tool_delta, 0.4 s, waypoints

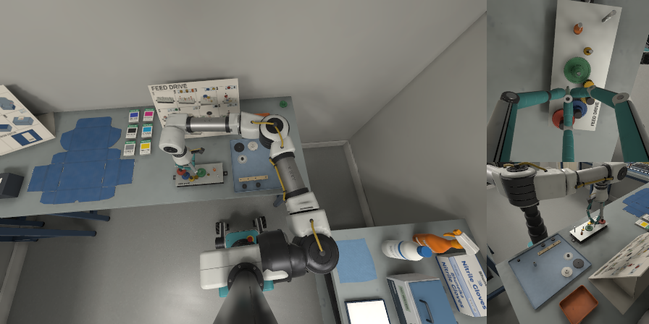R -252 911 319, 0 100 0, -32 0 -95, 9, tips 0 -11 199, 9 5 199, -10 6 199. Base. Camera 1790, 0 93 36, 100 0 0

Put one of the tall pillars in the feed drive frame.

R500500511500500500491t500507498i489493496m510494496 B500500500
